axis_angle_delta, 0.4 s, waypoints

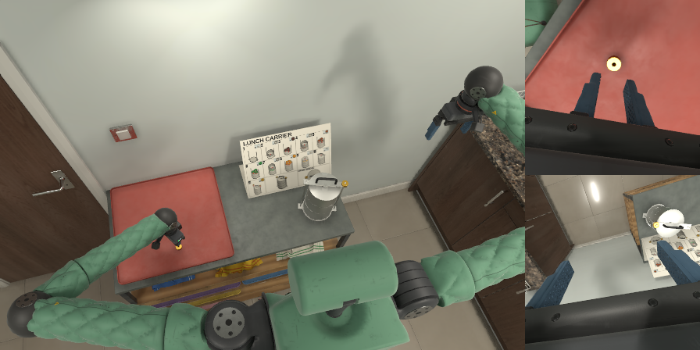R 474 -509 694, 0 0 -100, 0 100 0, 110. L 550 407 107, -1 0 -100, 82 57 -1, 31. Base. Camera -71 227 1611, 49 -14 -86, -23 -97 3

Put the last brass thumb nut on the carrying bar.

right position: 0.0 0.0 0.0; rotation: 1.00 -0.04 0.05 0.1
left position: 0.1 -0.1 -3.4; rotation: 0.01 -0.04 1.00 6.4
base: 0.0 0.0 0.0
